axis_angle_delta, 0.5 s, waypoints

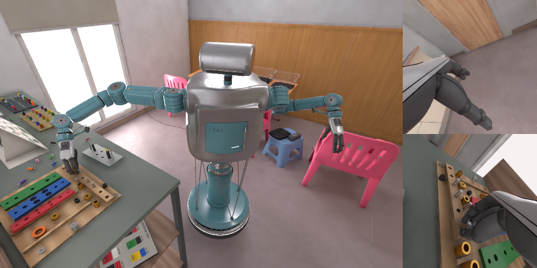R 271 -698 44, 12 3 -99, 96 26 12, 10, tips 15 34 124, 24 58 126, 6 59 125. L 145 540 51, 0 0 -100, -100 0 0, 96, tips 15 12 123, 21 -106 124, 4 -106 125. Base. Camera 951 -137 676, -83 2 -56, 3 100 -1

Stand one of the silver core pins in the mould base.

right position: 0.0 0.0 0.0; gripper: 0.0; thumb: 0.0 0.6 -0.1; index: 0.0 -0.7 -0.1; middle: 0.0 -0.7 0.0
base: 0.0 0.0 0.0
